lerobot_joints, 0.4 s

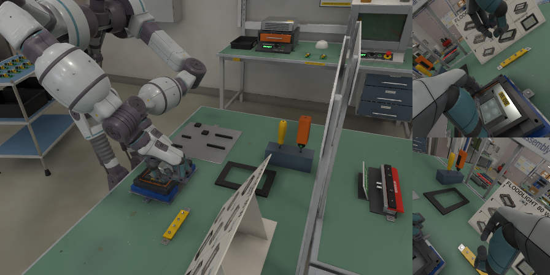R joints -40 132 13 95 140 -5 -24, 729 -423 948, 0 1 -100, 93 38 0, 4, tips 24 41 133, 27 76 135, 9 54 93. L joints 75 -2 -89 91 21 -98 94, 581 -288 867, 1 2 -100, -99 -10 -1, 116, tips 22 13 152, 30 -124 154, 6 -124 154. Torso joints 524. Base. Camera 1210 -995 1550, -44 73 -51, 87 50 -3
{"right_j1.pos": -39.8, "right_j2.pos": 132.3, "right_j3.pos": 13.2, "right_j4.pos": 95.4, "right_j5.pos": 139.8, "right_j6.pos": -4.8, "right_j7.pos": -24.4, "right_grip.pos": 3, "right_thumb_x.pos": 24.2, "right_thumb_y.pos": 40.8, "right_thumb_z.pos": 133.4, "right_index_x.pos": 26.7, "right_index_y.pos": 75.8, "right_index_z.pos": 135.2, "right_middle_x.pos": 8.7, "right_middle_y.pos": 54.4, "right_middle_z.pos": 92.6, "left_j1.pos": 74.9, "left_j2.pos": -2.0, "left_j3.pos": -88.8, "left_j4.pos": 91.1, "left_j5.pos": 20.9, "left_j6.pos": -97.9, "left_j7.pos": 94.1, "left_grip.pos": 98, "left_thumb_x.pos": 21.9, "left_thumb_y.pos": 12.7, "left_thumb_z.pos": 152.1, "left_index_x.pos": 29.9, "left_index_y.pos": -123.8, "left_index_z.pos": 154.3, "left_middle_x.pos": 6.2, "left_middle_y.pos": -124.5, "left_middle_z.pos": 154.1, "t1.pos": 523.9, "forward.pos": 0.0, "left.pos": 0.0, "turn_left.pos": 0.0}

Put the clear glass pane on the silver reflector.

{"right_j1.pos": -39.8, "right_j2.pos": 132.3, "right_j3.pos": 13.2, "right_j4.pos": 95.4, "right_j5.pos": 139.8, "right_j6.pos": -4.7, "right_j7.pos": -24.4, "right_grip.pos": 3, "right_thumb_x.pos": 23.9, "right_thumb_y.pos": 41.4, "right_thumb_z.pos": 133.4, "right_index_x.pos": 26.7, "right_index_y.pos": 75.9, "right_index_z.pos": 135.2, "right_middle_x.pos": 8.7, "right_middle_y.pos": 53.9, "right_middle_z.pos": 92.9, "left_j1.pos": 74.9, "left_j2.pos": -2.0, "left_j3.pos": -88.8, "left_j4.pos": 91.1, "left_j5.pos": 20.9, "left_j6.pos": -97.9, "left_j7.pos": 94.0, "left_grip.pos": 100, "left_thumb_x.pos": 21.8, "left_thumb_y.pos": 13.7, "left_thumb_z.pos": 152.2, "left_index_x.pos": 29.6, "left_index_y.pos": -125.3, "left_index_z.pos": 154.4, "left_middle_x.pos": 6.2, "left_middle_y.pos": -125.6, "left_middle_z.pos": 154.2, "t1.pos": 523.9, "forward.pos": -0.1, "left.pos": 0.0, "turn_left.pos": 0.0}
